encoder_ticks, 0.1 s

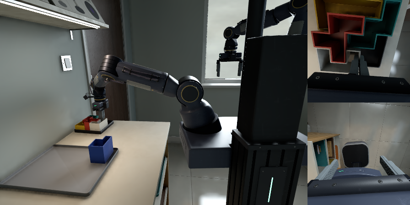R joints -28 14 5 102 -18 76 39, 368 -84 298, 0 0 -100, 0 -100 0, 110. L joints -96 -53 -123 65 -60 71 47, 342 674 49, 0 0 -100, 98 -22 0, 2. Torso joints 525. Base. Camera -675 338 431, 96 2 -27, 1 -100 -3
1730,2208,2106,3207,1838,2915,2496,110,959,1446,644,2786,1367,2856,2585,2,525,0,0,2048

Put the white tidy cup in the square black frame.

1730,2208,2106,3207,1838,2915,2496,110,953,1447,628,2786,1375,2846,2581,0,524,0,0,2048
